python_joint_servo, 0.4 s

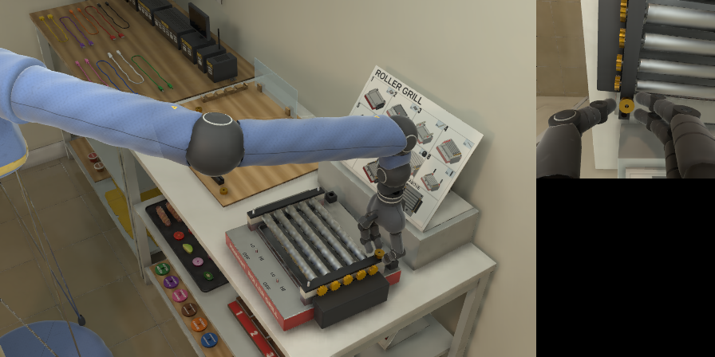R joints 82 62 -96 52 -77 5 -1, 768 -845 1018, 1 1 -100, 15 99 1, 29, tips 0 -27 177, 15 25 178, -15 25 178. Torso joints 911. Base. Camera -151 -1535 2160, 48 61 -63, 78 -62 0
arm.servo_j([1.433, 1.087, -1.673, 0.900, -1.345, 0.090, -0.019])
arm.gripper.move(0.029)
arm.move_thumb(0.000, -0.027, 0.177)
arm.move_index(0.015, 0.025, 0.178)
arm.move_middle(-0.015, 0.025, 0.178)
torso.move(0.911)
base.move(0.000, 0.000, 0.000)

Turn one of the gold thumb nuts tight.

arm.servo_j([1.485, 1.077, -1.778, 0.902, -1.313, 0.141, -0.805])
arm.move_thumb(0.000, -0.026, 0.176)
